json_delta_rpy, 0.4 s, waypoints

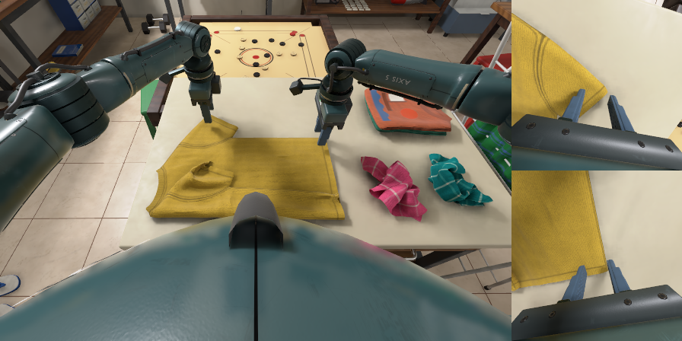R 539 -173 814, 0 0 -100, 100 1 0, 38. L 628 136 812, 4 0 -100, 100 0 4, 43. Base. Head 0 55. Camera 101 0 1274, 57 0 -82, 0 -100 0

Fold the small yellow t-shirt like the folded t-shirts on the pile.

{"right": {"position": {"x": 4.0, "y": 0.0, "z": -24.0}}, "left": {"position": {"x": 4.0, "y": 2.0, "z": -22.0}}, "base": {"forward": 0.1, "left": -0.1, "turn_left": 0.0}, "head": {"pan": -0.6, "tilt": -0.6}}
